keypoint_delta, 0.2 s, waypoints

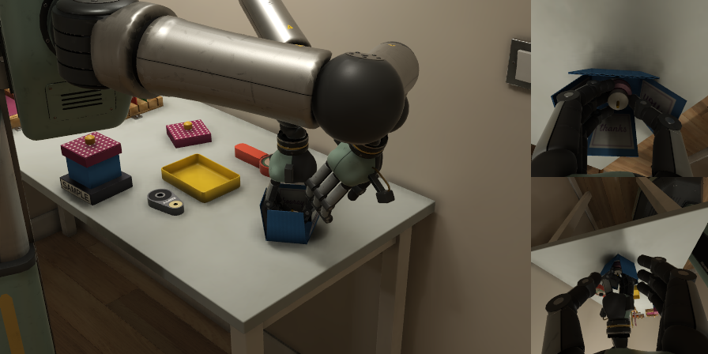R 114 654 1105, -24 90 37, -83 1 -56, 53, tips 0 -36 145, 23 34 147, 0 34 147, -23 34 147. L 40 768 1245, 0 100 1, 98 0 -20, 27, tips 0 21 145, 23 -16 145, 0 -24 147, -23 -15 146. Base. Camera 807, -1 48 88, 100 2 0

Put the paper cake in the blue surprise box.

Rt500500500i500500500m500500500r500500500 L500500500504500499496500501t500501500i500498500m500499500r500498500
